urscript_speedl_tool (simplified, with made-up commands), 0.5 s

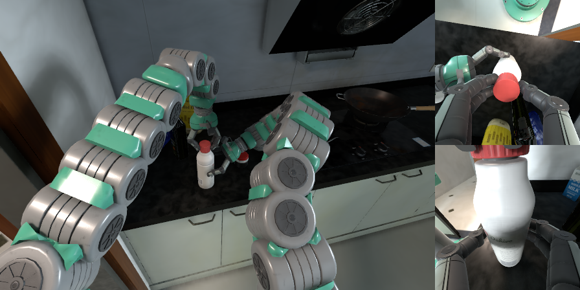R -43 649 617, -84 41 -35, -38 0 92, 58, tips 0 -39 145, 12 36 146, -12 37 147. L -47 535 612, -1 100 0, -95 -1 -32, 31, tips 0 24 145, 12 -23 146, -12 -25 146. Camera 750, 0 65 76, 100 0 0

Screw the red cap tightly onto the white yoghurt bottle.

right: speedl(in_tool([0.001, 0.002, 0.000, 0.00, 0.00, 0.00]), a=5)
right: rq_move(167)
right: set_thumb([0.000, 0.000, 0.000])
right: set_index([0.000, 0.000, 0.000])
right: set_middle([0.000, 0.000, 0.000])
left: speedl(in_tool([-0.001, 0.002, 0.000, 0.00, 0.00, 1.19]), a=5)
left: rq_move(221)
left: set_thumb([0.000, 0.000, 0.000])
left: set_index([0.000, 0.000, 0.000])
left: set_middle([0.000, 0.000, 0.000])
